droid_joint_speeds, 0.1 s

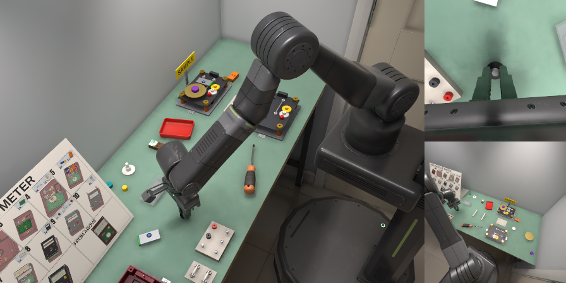R joints -64 60 71 0 49 -11, 374 500 29, 0 0 -100, 96 -26 0, 12. Torso joints 492. Base. Camera -84 889 947, 45 -51 -73, -79 -61 -5

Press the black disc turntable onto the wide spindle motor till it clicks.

[0.00, -0.06, 0.02, 0.00, 0.04, 0.00, 1.00, 0.001, 0.000, 0.000, 0.00]
